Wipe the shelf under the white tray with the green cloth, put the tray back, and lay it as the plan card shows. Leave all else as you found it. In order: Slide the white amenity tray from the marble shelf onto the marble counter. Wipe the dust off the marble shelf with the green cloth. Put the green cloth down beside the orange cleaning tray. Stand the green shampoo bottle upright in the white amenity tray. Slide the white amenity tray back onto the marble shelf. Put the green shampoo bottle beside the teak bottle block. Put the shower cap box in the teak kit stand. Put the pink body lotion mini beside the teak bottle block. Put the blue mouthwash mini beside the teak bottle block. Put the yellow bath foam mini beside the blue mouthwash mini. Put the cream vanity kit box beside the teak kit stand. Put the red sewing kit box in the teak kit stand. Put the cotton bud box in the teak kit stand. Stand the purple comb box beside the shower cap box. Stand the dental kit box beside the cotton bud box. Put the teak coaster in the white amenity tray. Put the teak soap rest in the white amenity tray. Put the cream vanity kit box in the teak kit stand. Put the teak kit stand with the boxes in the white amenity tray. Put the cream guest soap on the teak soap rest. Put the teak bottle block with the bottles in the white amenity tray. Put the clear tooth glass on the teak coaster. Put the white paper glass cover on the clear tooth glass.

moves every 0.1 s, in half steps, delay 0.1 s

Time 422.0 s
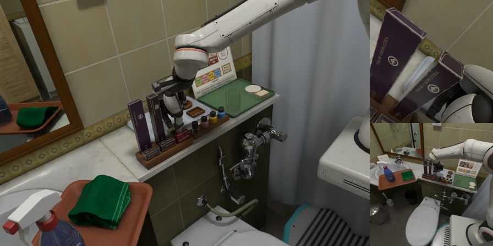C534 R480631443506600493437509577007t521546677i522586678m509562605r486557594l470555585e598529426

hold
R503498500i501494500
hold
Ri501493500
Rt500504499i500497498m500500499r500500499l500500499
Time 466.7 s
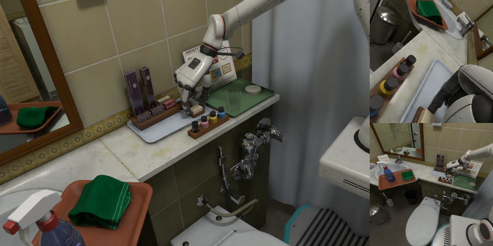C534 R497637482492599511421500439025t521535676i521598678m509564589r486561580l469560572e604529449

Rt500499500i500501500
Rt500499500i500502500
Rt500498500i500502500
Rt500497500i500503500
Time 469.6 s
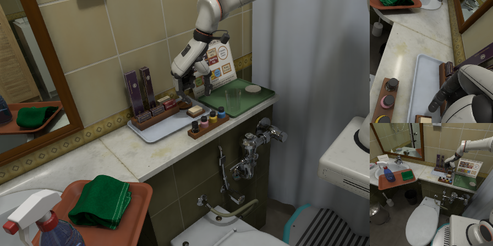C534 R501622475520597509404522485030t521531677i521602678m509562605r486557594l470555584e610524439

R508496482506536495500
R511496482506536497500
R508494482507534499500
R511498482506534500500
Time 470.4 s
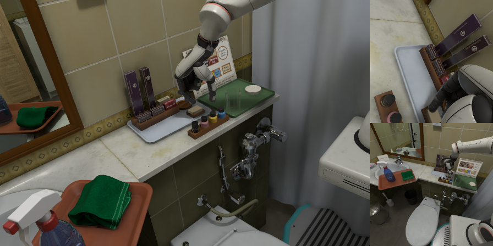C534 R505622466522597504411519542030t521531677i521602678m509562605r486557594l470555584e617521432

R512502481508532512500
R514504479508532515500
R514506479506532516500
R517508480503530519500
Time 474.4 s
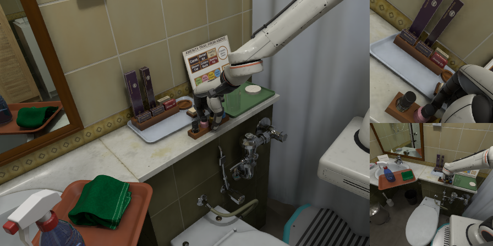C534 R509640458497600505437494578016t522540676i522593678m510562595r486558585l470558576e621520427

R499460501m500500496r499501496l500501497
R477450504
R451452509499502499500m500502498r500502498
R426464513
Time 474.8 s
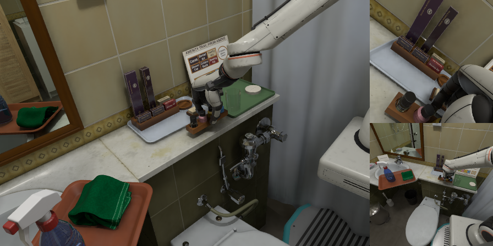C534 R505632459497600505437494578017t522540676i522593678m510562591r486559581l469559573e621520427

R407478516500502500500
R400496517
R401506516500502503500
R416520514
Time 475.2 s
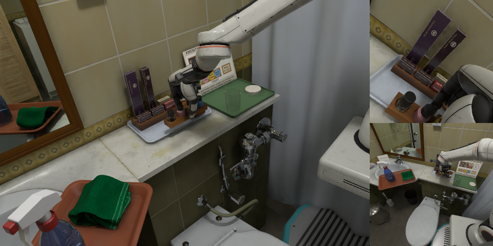C534 R484629462498600504439496579017t522540676i522593678m510564590r486560580l469559573e603527429

R437530511501502504500
R466534507
R486532502
R499518501
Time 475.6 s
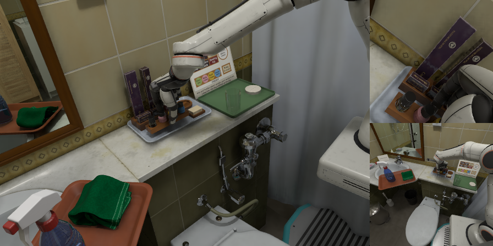C534 R472636463498600504440496580017t522540676i522593678m510564590r486560580l469559573e592532430

R503504500
hold
hold
hold
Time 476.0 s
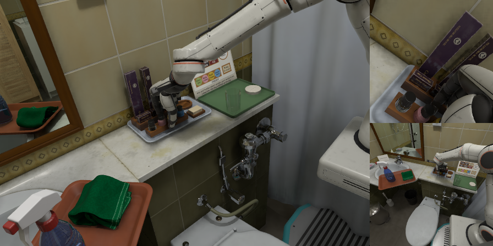C534 R472638463497600504440495580017t522540676i522593678m510564590r486560580l469559573e592532430

R503498500
R503498500500500503500
R504498499
R506498500500500503500
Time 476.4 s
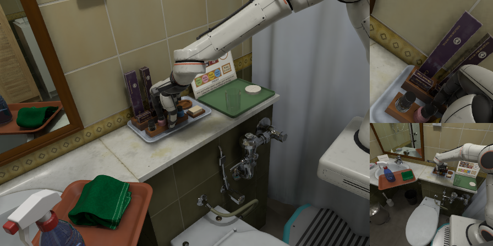C534 R472638463496600504440494580017t522540676i522593678m510564590r486560580l469559573e593532430

R503500500
R503504500
R503506500
R503504500
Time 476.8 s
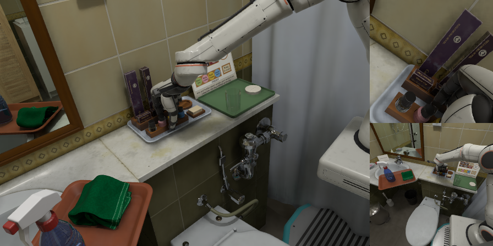C534 R472639463495600504440494580017t522540676i522593678m510564590r486560580l469559573e592532430

hold
R503500500
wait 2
Rt501511497i501489497
Rt500499500i500499500
Ri500501500
Rt500499500i500501500
Rt500498500i500502500
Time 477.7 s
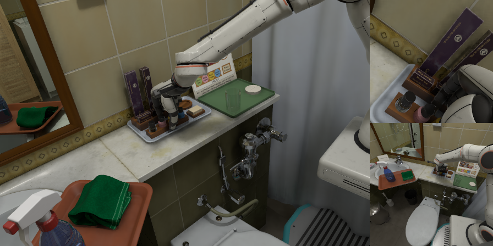C534 R472639463495600504440494580021t522538676i522597678m510564590r486560580l469559573e592532430

Rt500497500i500502500
Rt500497500
Rt500497500
R503490500t500496501
R504472499
R504450496
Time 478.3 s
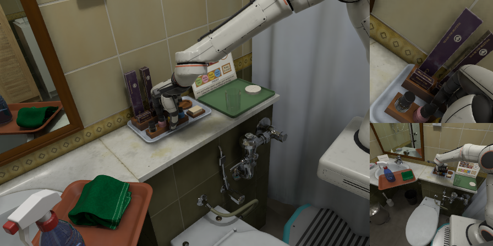C534 R472637463495600504440494580025t522535677i522598678m510564590r486560580l469559573e593532430

R504438496m500499506r500499502l500499502
R504448499m500498510r500497509l501497508
R504474499m499498511l500499506
R503494500m499499508r500499504l500499503
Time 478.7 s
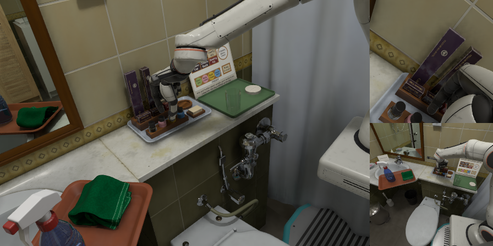C534 R473628463495600504440493580025t521534677i522598678m509562599r486557588l469557579e597529429

Rm500500503r500500503l500500502
Rm500501503r500500503
R507490502500502503500t500495500i500505500l501500502
R517476504500506503500t500490500i500511500r500500503l501500502
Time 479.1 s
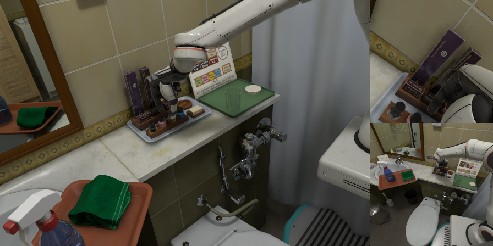C534 R473627463494600504440493580027t521533677i522599678m509562604r486557591l469556581e597529429

R536464508498512504500t500489500i500511500m500500501r500500503l500500502
R557462513497520505500i499507500l500500502
R575464521495526507500l500499502
R589468525494530508500l501499501
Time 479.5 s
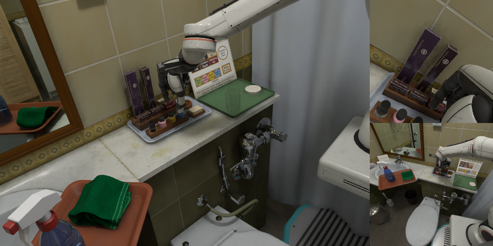C534 R484620466490599503452493587043t521523677i521610678m509562605r486557594l469556584e608524429

R598472528494532508500l501499501
R602474530494532508500
R603480528494532508500
R603484528494534508500
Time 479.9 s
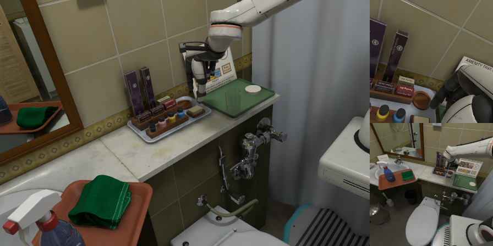C534 R505615472482598501475494597043t522522677i521610678m509562605r486557594l470555585e626519428

R602488530495534507500
R599492529495534507500
R592500528494532505500
R577508523496526504500
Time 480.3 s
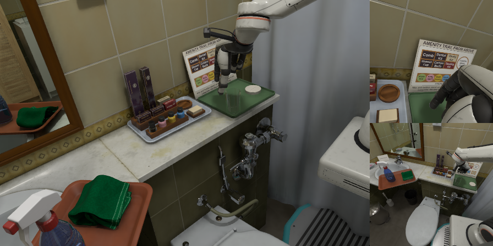C534 R527613479475597502502498600043t521522677i521610678m509562605r486557594l470555585e642518425

R557518516497520503500
R532526509499514501500
R515524505499508499500
hold
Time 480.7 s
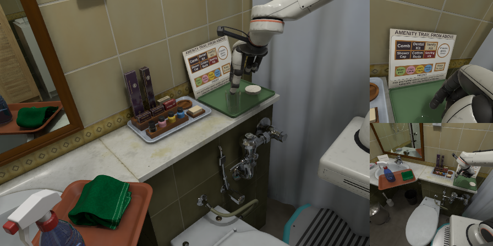C534 R533618481474596503511500599043t521522677i521610678m509562605r486557594l470555585e645518424

hold
R500498500500500500500
hold
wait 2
R501516499
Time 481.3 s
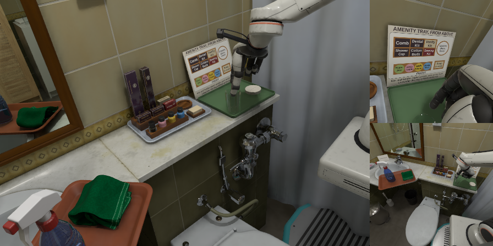C534 R533618481474596503511500599043t521522677i521610678m509562605r486557594l470555585e645518424

R501534499
R500540500
R501534501
R503518500
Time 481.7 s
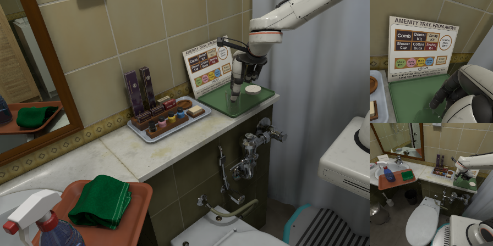C534 R533626481474597503511500599043t521522677i521610678m509562605r486557594l470555585e641518425

R503504500
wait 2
Rt500506500i500494500
hold
Rt500506500i500494500
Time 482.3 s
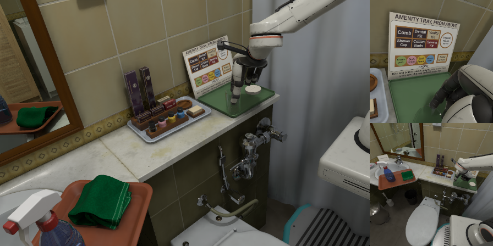C534 R533626481474596503511500599037t522526677i521606678m509562605r486557594l470555585e641518425

Rt500505500i500494500
Rt500505500i500494500
Rt500505500i500498500
Rt500505499i500495499
Rt501512497i502487497m500500496r500500496l500501497
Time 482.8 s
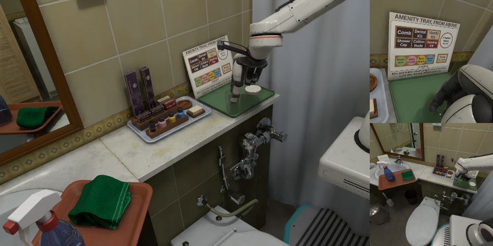C534 R533626481474596503511500599031t521531677i521603678m509562605r486557594l470555585e641518425

Rt501519495i502479495l501500496
R500498500501500499500t502520495m500500495r500500496l501501496
Ri502479496m500500495r500500496l501501496
R501498501500500500500t502520496r500500496
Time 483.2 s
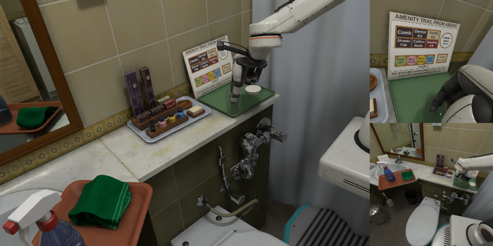C534 R533626481475597503511499599029t521532676i521601678m509562599r486557589l470556580e640518425

Ri503479495m500500496r500501496l500501497
R503498500m500500496r500501496l500501497
hold
R501488499m500500496r499501496l500501497
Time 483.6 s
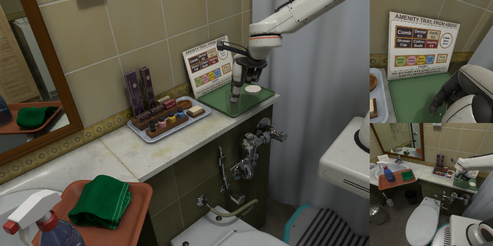C534 R533626481474597503511499599029t521531676i521600678m509562593r486558583l470558575e640518425

R500470500
R487454506m500501497r499501497l500501498
R464450516
R439458528m500502498r500502499l500501499
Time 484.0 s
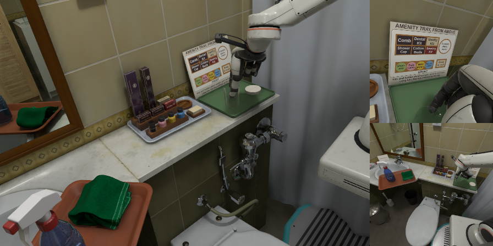C534 R527617483474597503511499599029t521531676i521600678m509563590r486559580l469559573e640518425

R419470535
R407482538
R402490540r500501499
R403496542
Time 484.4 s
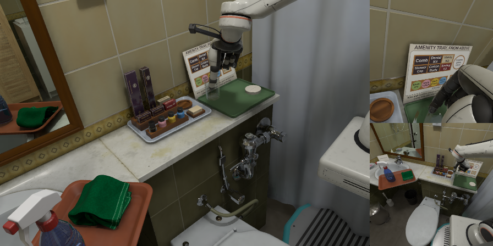C534 R510614490476597503511500599030t521531676i521600678m509564589r486560580l469560572e622520430

R404504540
R414512536
R426522531
R449528521
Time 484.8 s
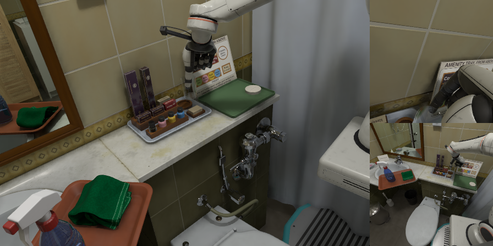C534 R490617497476597502511500599030t521531676i521600678m509564589r486561579l469560572e603527436

R475532511
R494524503
R501510499
hold
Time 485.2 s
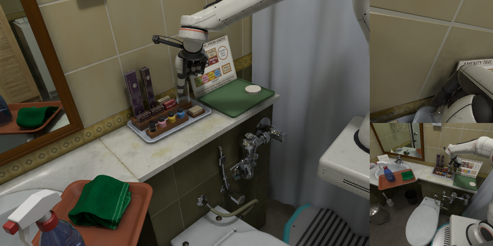C534 R486623499475597503511500599030t521531676i521600678m509564589r486561579l469560572e599529437

R503496500
hold
R504500502
R506502500500500503500
R506504500
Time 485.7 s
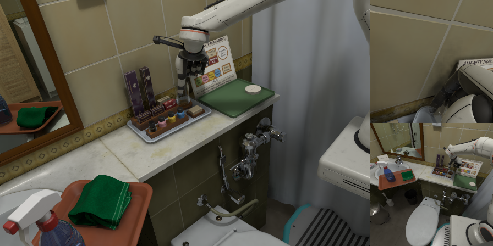C534 R486623499474596503511500599030t521531676i521600678m509564589r486561579l469560572e599529437

R506506500
R503508500
R503508500
R503504500
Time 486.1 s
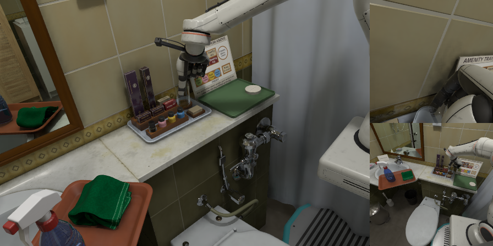C534 R487625499473596503511500599030t521531676i521600678m509564589r486561579l469560572e599529437

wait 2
R503498500t501515497i502485497
Rt501505499i501495499
Rt500499500i500501500
Rt500499500i500501500
Rt500498500i500501500
Rt500498500i500502500
Rt500495500i500506500m500499503r500499502l500499502
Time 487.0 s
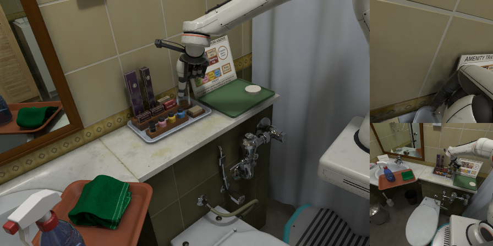C534 R487626499473596503511500599035t521528676i521604678m509564589r486561580l469560572e599529437

Rt500495500i500507500m500499508r500496504l500500504
Ri500504500m500499508r500498508l500498505
Rm500500509r500499506l501497508
R503494500m500499508r500500504
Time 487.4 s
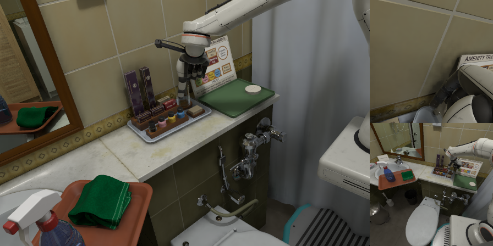C534 R487626499473596503511500599042t521523676i521609678m509563600r486558588l469556580e599529437

R504484499m500499507r500500503l501500502
R506472500r500500503l501500502
R507460499r500500503
R506456500r500500503
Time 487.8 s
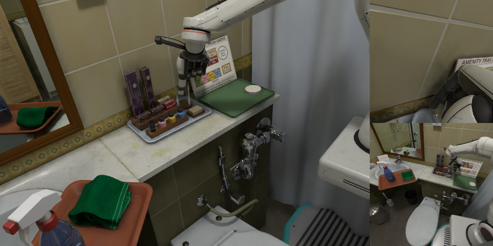C534 R487619499473596503511500599041t521523676i521609678m509562605r486557591l470556583e601528437

R506472500r500500503l500499502
hold
R503498500
hold
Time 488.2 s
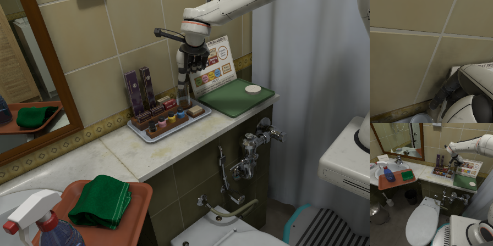C534 R487617499473596503511500599041t521523676i521609678m509562605r486557594l469555585e602528437

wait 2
R513486494503496497500t500495500i500505500
R526474490505494493500
R542470487509490489500
R552478489512486484500
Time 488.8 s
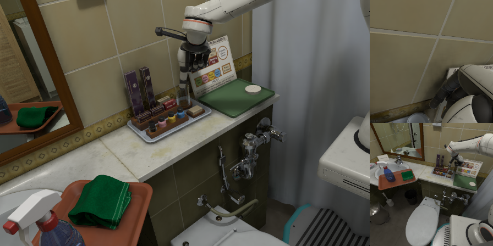C534 R493613497478597506506495600048t521519676i521614678m509562605r486557594l469555585e606525435

R558486493513486478500
R562492498514484474500
R564498499516484473500
R564502502514486471500
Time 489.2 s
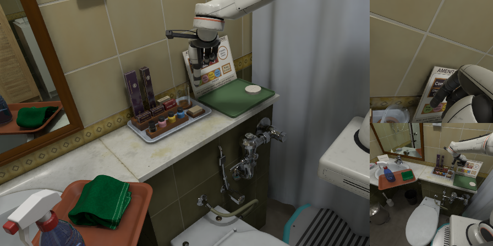C534 R504612497492599514494486599048t521519676i521614678m509562605r486557594l469555585e614522432

R559504503513486470500
R558506505514486468500
R558510505514486468500
R556512506513488470500
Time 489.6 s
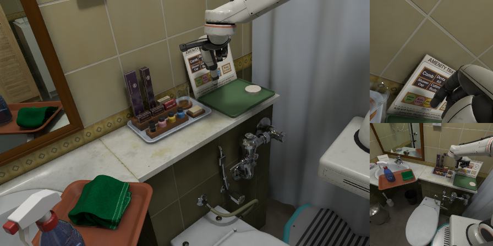C534 R520613499514595527477477594048t521519676i521614678m509562605r486557594l469555585e618521430

R555514510512488468500
R552516510512488468500
R552518510512490468500
R551518508510490467500
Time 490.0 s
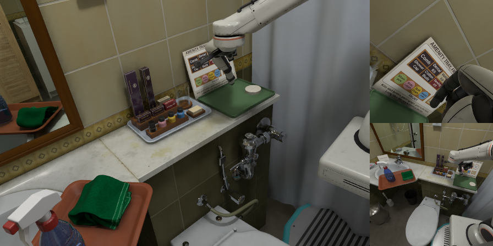C534 R531616501530588536464475590048t521519676i521614678m509562605r486557594l469555585e619521430

R548520511509490468500
R546522512509490468500
R546524512509490468500
R543524512507492466500
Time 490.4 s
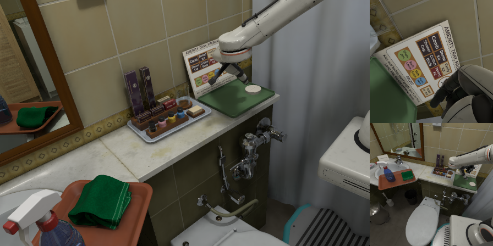C534 R543620505549574547450480584048t521519676i521614678m509562605r486557594l469555585e618521430

R542526514507492466500
R537530515507492466500
R534534517506494465500
R530534519505494466500
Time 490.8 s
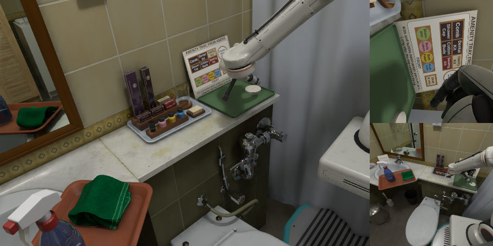C534 R552626508563557553441490580048t521519676i521614678m509562605r486557594l469555585e612523432

R525536518504494469500
R516534518504496475500
R508534515502498485500
R502530511500500492500
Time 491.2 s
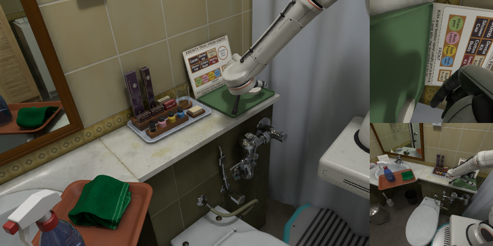C534 R556633513571542557438499578048t521519676i521614678m509562605r486557594l469555585e602527435

R501518504
hold
R501498499500498500500
hold
